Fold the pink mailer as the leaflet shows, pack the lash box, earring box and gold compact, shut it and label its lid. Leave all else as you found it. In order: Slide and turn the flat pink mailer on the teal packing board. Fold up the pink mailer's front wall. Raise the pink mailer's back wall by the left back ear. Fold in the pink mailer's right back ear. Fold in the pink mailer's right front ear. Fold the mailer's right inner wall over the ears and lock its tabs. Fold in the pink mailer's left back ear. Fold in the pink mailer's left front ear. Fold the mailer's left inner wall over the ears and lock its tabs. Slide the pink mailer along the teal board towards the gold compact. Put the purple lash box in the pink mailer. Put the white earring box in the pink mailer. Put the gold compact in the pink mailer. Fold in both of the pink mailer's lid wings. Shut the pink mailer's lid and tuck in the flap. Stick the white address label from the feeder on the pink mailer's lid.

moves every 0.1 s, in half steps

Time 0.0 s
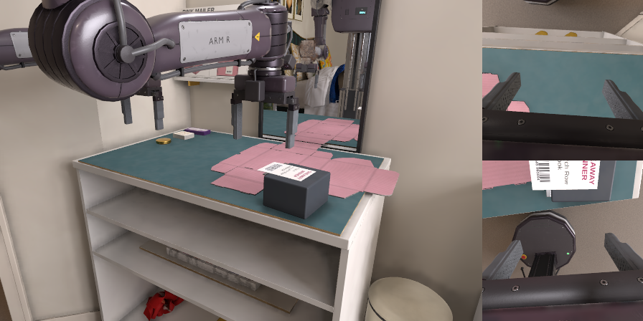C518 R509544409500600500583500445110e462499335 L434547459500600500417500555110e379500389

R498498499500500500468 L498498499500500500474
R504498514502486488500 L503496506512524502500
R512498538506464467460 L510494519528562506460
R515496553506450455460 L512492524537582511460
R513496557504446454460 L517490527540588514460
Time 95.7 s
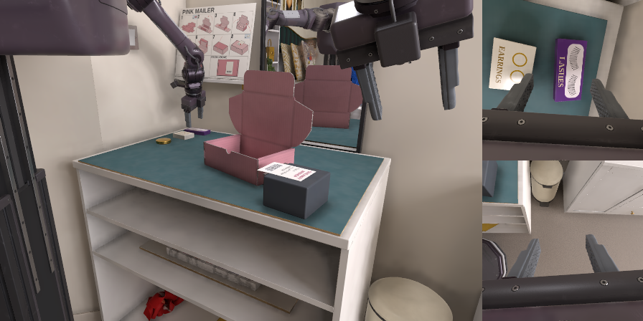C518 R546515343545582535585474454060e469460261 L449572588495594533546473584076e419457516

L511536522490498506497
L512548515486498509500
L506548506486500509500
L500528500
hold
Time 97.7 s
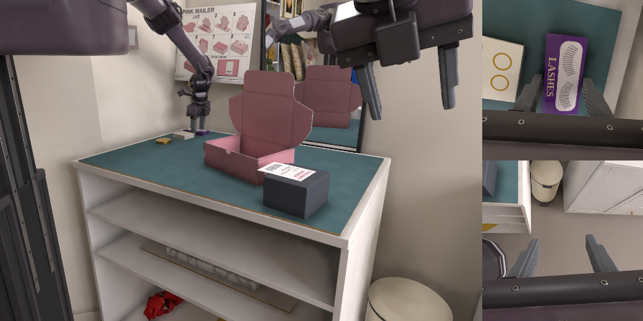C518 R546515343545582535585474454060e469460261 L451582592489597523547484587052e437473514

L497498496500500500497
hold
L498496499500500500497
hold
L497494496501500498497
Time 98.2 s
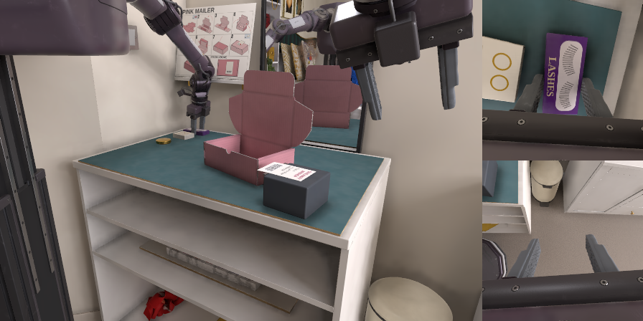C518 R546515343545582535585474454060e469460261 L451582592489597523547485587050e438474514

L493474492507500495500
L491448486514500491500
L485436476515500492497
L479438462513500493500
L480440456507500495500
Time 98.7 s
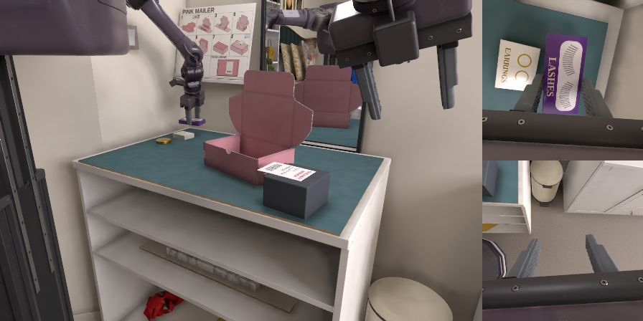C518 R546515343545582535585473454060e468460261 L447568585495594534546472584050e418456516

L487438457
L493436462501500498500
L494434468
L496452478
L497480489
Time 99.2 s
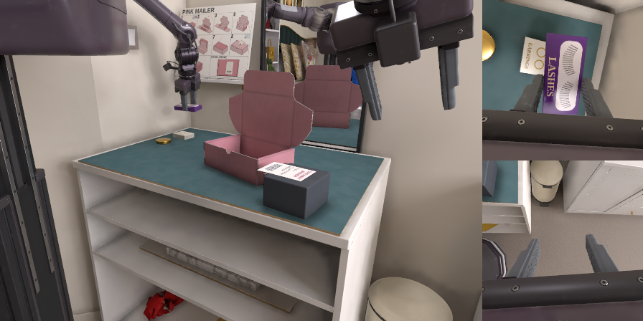C518 R546515343545582535585474454060e469460261 L446553578496593535545470584050e404444512

hold
hold
hold
L518498453504528505500
L538496407508554511500
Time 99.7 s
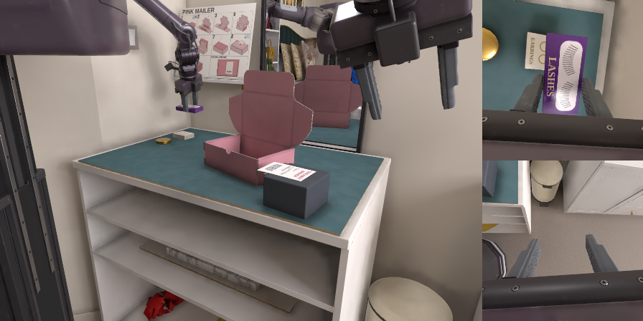C518 R546515343545582535585473454060e469460261 L449554571499593537558470576050e402443511

L544494392510562512500
L544498392510564512500
L545500395510564512500
L545500395510564512500
L545500395510562512500e501494498
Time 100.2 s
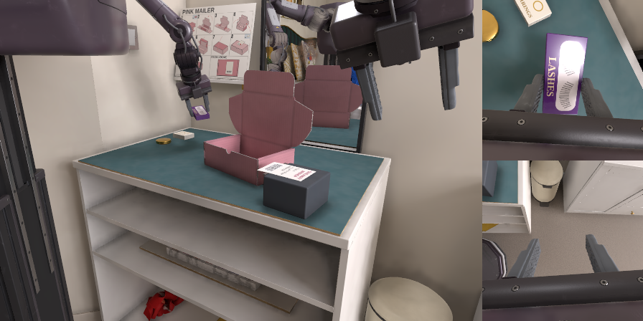C518 R546515343545582535585474454060e469460261 L462553541513589543594475525050e400436508

L544500392510562510500e504504502
L544498392509564509500
L544498392508564511500
L545500390510562512500
L546502391510562512500
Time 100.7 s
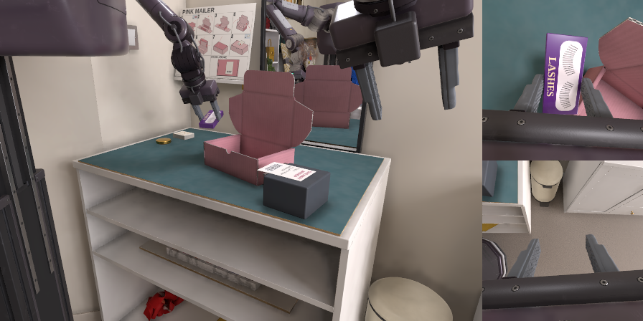C518 R546515343545582535585474454060e469461261 L474553511528588538592486464050e403437510

L548506392509562514500
L551512396506560514500
L562536417496546516500
L566564444489530521500
L551592473481514528500
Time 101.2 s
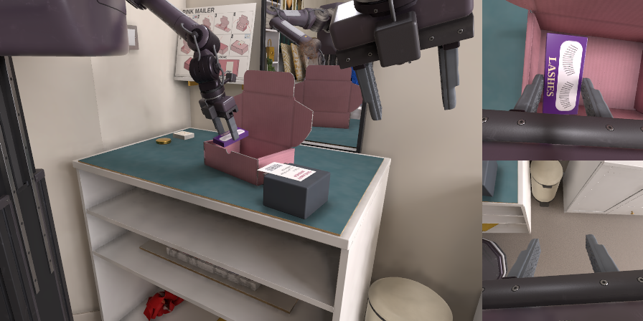C518 R546515343545582535585474454060e469461261 L491564489527594523569498428050e421456517

L527604492478504529500
L508574498486500518500
L498536499496500507500
L496520500
L496516498
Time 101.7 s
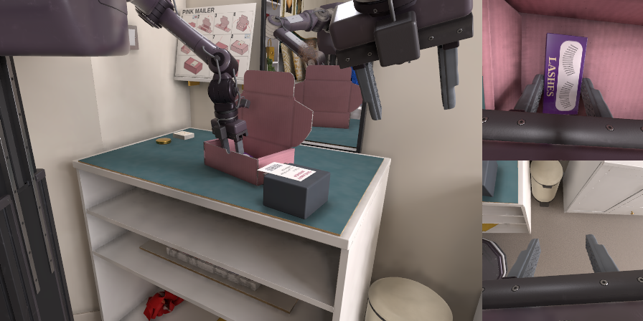C518 R546515343545582535585473454060e468460261 L493580488515598515569500428050e432469516

L498510499
hold
hold
L498500499501500498497
hold
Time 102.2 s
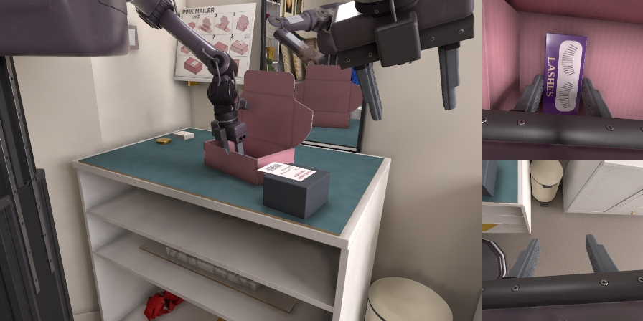C518 R546515343545582535585474454060e469461261 L493581488516598515569500428050e432470516

hold
L498498499500500500509
hold
hold
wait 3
L497494501
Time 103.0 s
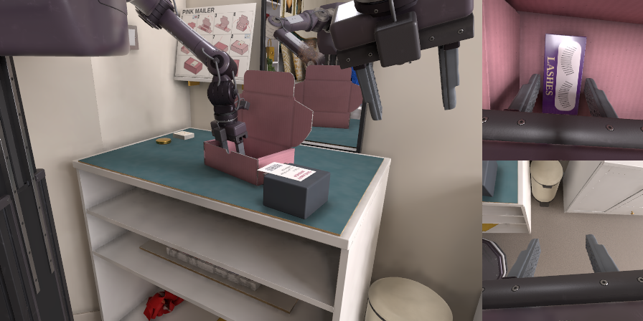C518 R546515343545582535585474454060e469460261 L493581488515598515569500428059e432469516

L498470499
L498442499501500498528
L487414500510500485500
L471400503519500472533
L442414512521500473500
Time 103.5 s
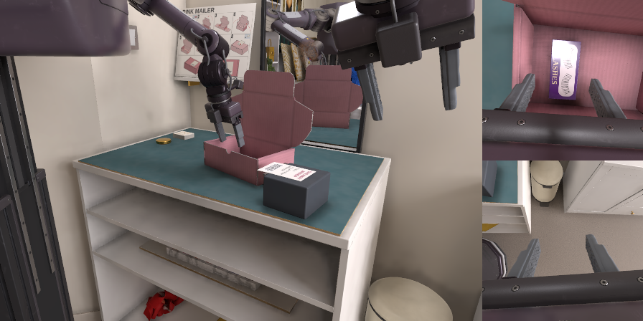C518 R547515343545582535585474454060e469460261 L491563489526594522569498428080e423458517

L419436525516498479500e409400479
L418462552511496488500e411402467
L427482579507494495500
L434496594503494499500
L442500601502494501500
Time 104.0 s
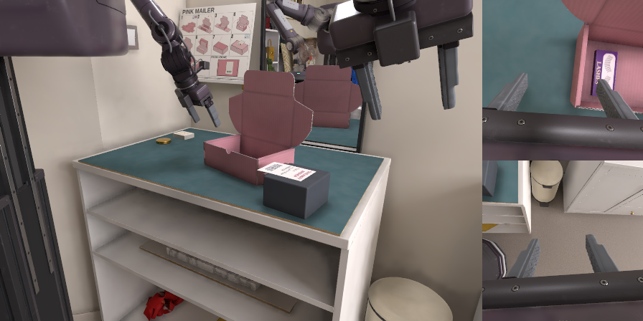C518 R546515343545582535585474454060e469461261 L470554505534588532572498430092e403433508

L444502602503494504500
L442502601503494504500
L442502601504494502500e487484486
L442502601504494502500e489492492
L445502600504494502500e496498498
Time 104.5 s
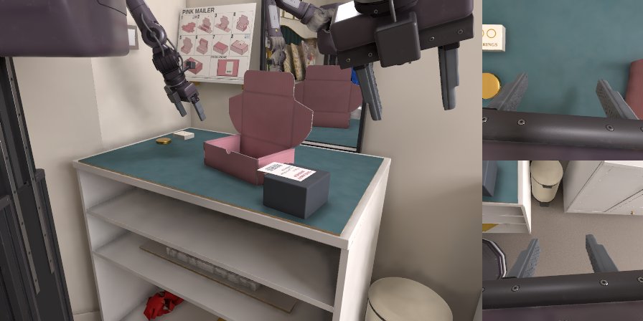C518 R546515343545582535585474454060e469461261 L455555534530588536576501434092e399426503

L445502600503492504500e499502502
L443504599503492504500
L445506600501494503500
L451522596499494502500
L459542589496494503500
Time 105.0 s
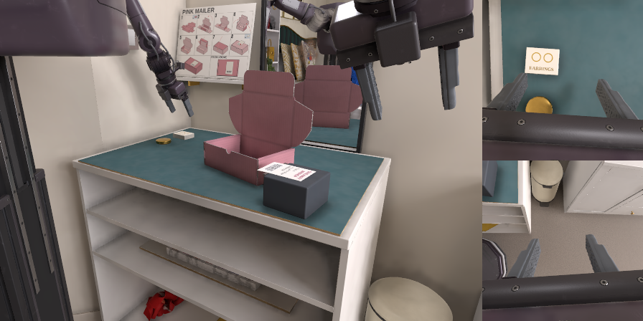C518 R546515343545582535585474454060e469461261 L440558562525589539579504439092e401429506

L480568571490498502500
L496584550486498501500
L502556526490500502500
hold
hold
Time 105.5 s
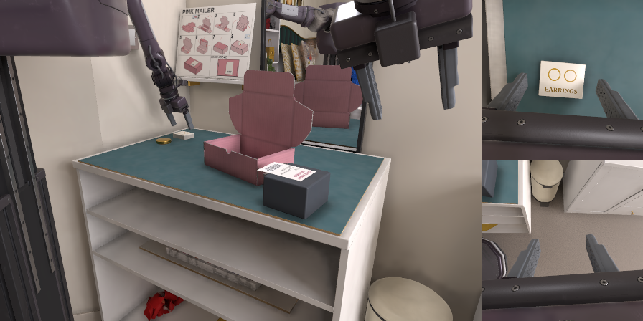C518 R547515344545582535585474454060e469461261 L438573575524592531580500440092e410444514

hold
hold
L500500500
L502502501
L500502500
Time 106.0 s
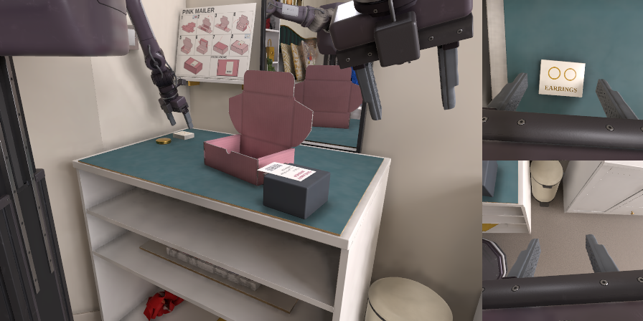C518 R546515343545582535585474454060e469461261 L438573575524592531580500440092e410444514

hold
hold
L496516500
L496536503
L501542503
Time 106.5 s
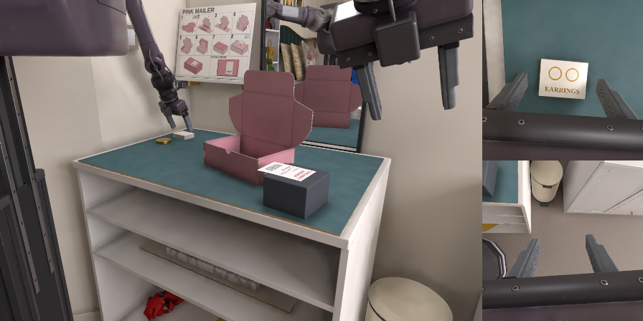C518 R546515343545582535585474454060e469461261 L438576575524592531580500440092e412448515

L499538502
L498522499
hold
hold
L496498498500498500497
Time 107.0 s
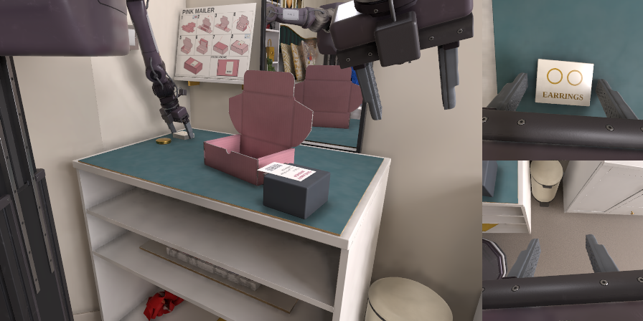C518 R546515343545582535585474454060e469461261 L438583575524592531580500440092e415453516

hold
hold
hold
hold
L499496497500500500497
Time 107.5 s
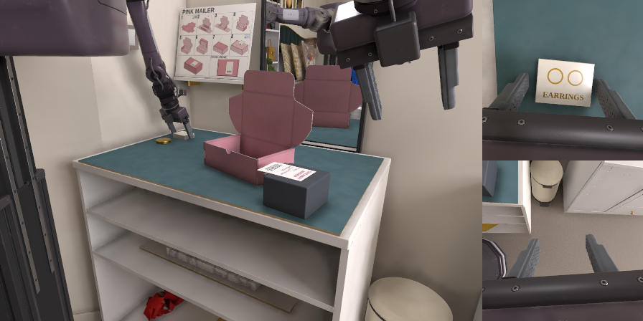C518 R546515343545582535585474454060e469461261 L438583575523592531580500441089e415453516

hold
L498498499501500498497
hold
L498498499502500501497
L499498497
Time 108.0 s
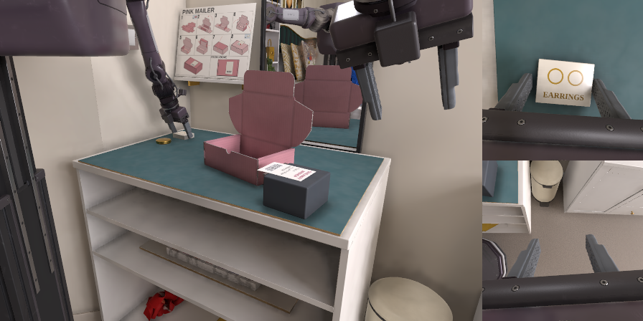C518 R546515343545582535585474454060e469461261 L438583576524592532580500441080e415453516

L499498497500500500497
hold
L498498499500500500497
hold
L499498497500500500497
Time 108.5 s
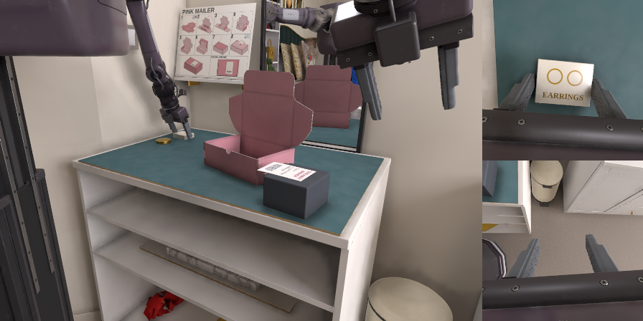C518 R546515343545582535585474454060e469461261 L438583575523592532580500441074e415453516

hold
L498498499500500500497
hold
L498498499500500500497
hold
L497498496501500498497
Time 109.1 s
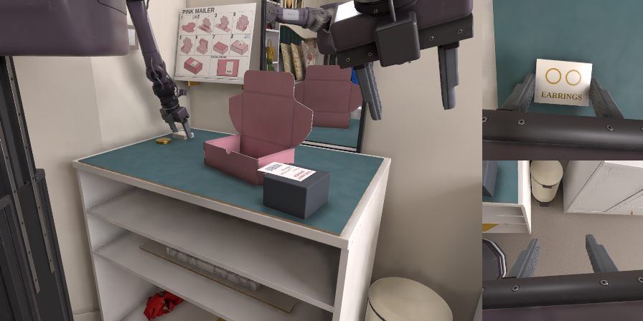C518 R546515343545582535585474454060e469461261 L438583576523592532580500441069e415453516

L497492496
L495462493
L495428488503500499497
L493414478507500499500e448428475
L493416471511500501500e451430469
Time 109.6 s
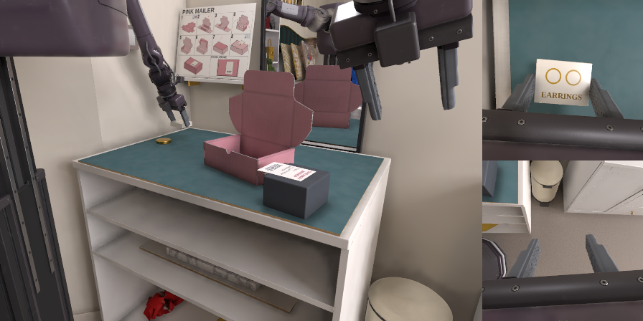C518 R546515343545582535585474454060e469461261 L437570573524591534581501441069e407441512

L494418469512500499500e459432467
L494424472512500499500e466438466
L498456483
L499486493
hold
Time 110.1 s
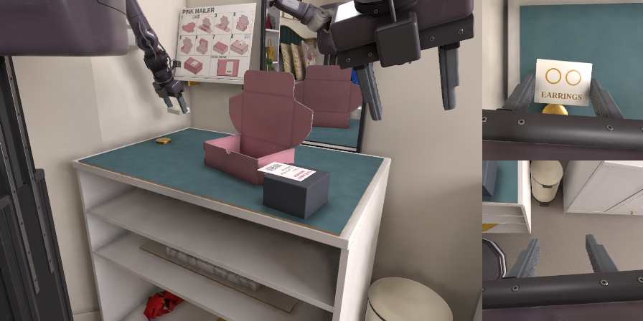C518 R546515343545582535585474454060e469461261 L436555567523588541581506441069e400429506

hold
hold
hold
L497496496
L496496495
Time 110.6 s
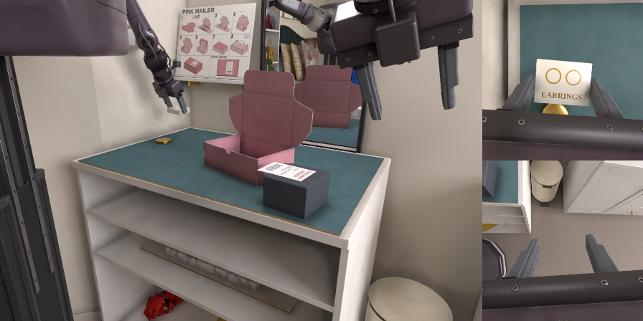C518 R546515343545582535585474454060e469461261 L436555567524588541581506441069e400429506

hold
hold
hold
L531496458501504498500
L564496418499506497500
L576494404499504497500
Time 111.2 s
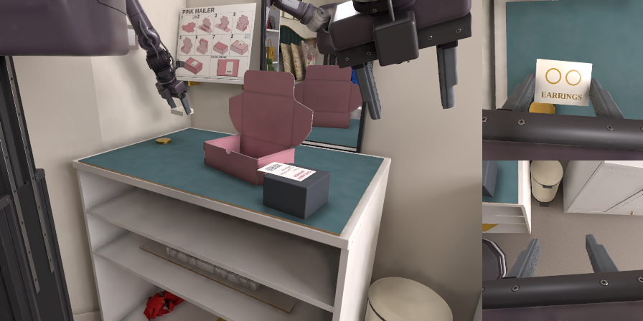C518 R546515343545582535585473454060e469461261 L443555559526588540579505439069e400427505

L576494404498504499500
L573496405496506498500e501508503
L573498405497506496500e502516508
L575496406499506497500e510522515
L574496408498506499500e517530520
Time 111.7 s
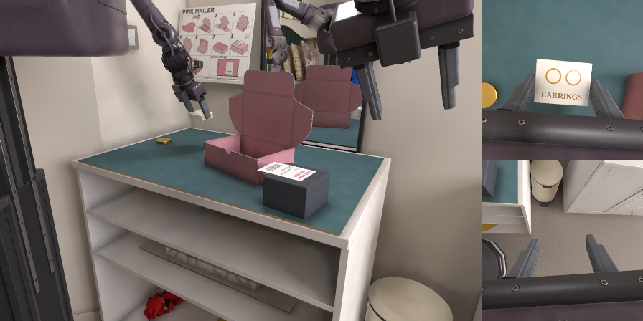C518 R546515343545582535585473454060e469461261 L464554532529588537576503435069e401429506

L572496407496506498500
L573496405497506496500
L575496406497504496500
L574498408498504499500
L572498407498506499500
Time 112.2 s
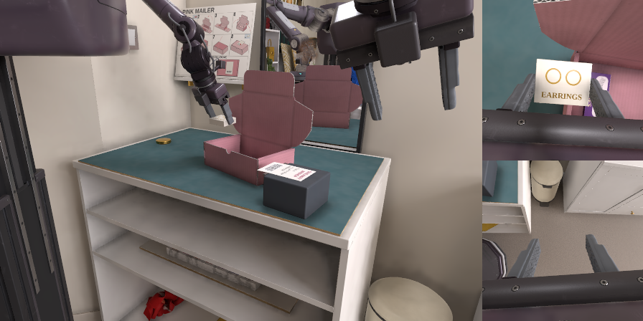C518 R546515343545582535585474454060e469461261 L485553506532588534573500431069e411443514

L574498408497506496500
L576504409498506499500
L578514417497504501500
L577538439496502503500
L570566462496502507500
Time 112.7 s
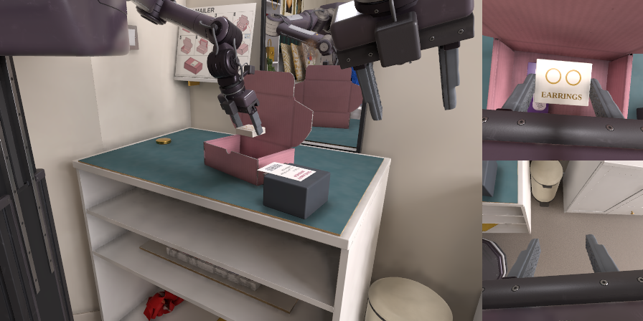C518 R546515343545582535585474454060e469460261 L507558484534589530570498428069e435469515

L546594481497502510500
L519604494495500509500e541546479
L503574499497500505500
L497536501
L495524502
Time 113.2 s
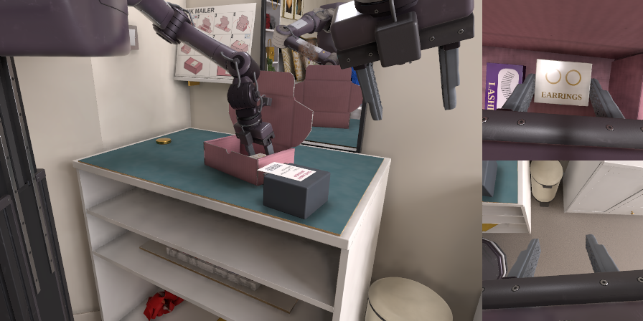C518 R546515343545582535585474454060e468460261 L514578481528592528570501428069e445481511

L497520501
hold
L497502501
hold
hold
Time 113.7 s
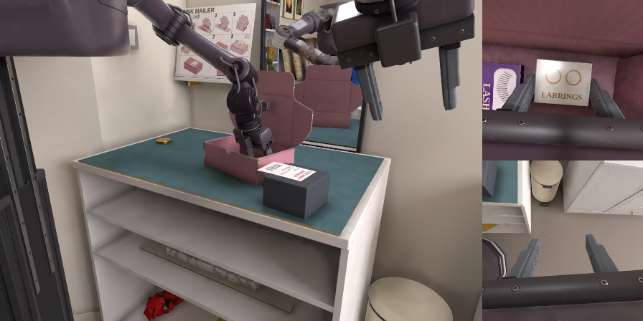C518 R546515343545582535585474454060e469461261 L514581481528592528569500428069e445482510

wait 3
L499500502
hold
hold
L498498499
hold
L498498499500500500510
hold
